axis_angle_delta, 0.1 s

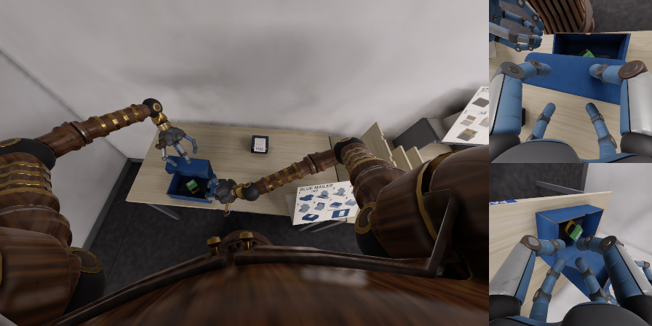R 436 120 151, 35 68 -64, 70 26 67, 34, tips 0 -27 179, 28 0 179, 0 27 179, -27 0 179. L 613 245 249, -41 -24 -88, -54 84 2, 100, tips 0 60 179, 60 0 179, 0 -60 179, -60 0 179. Base. Camera 103 -8 1010, 49 -7 -87, -15 -99 0

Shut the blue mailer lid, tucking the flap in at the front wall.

right position: 1.1 -3.0 -3.9; rotation: 0.36 0.92 0.17 8.9; gripper: 3.4; thumb: 0.0 0.0 0.0; index: 0.0 0.0 0.0; middle: 0.0 0.0 0.0; ring: 0.0 0.1 0.0
left position: 0.0 -0.1 0.0; rotation: -0.79 -0.53 -0.31 0.3; gripper: 9.9; thumb: 0.0 -0.1 0.0; index: 0.0 0.0 0.0; middle: 0.0 0.0 0.0; ring: 0.0 0.0 0.0
base: 0.0 0.0 0.0
